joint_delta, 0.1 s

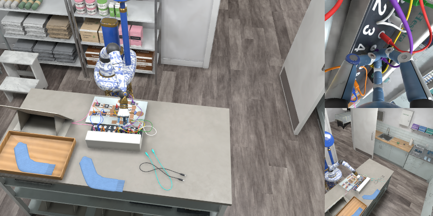R joints -34 39 -7 100 -92 14 114, 656 252 81, 71 7 -70, 70 4 71, 0, tips 0 -4 142, 10 1 144, -9 2 145. Torso joints 526. Base. Camera 1869 645 1796, -64 -6 -76, -11 99 1

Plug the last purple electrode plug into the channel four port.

R500500500500501500498520t500516489i471488477m529487477 B500500500
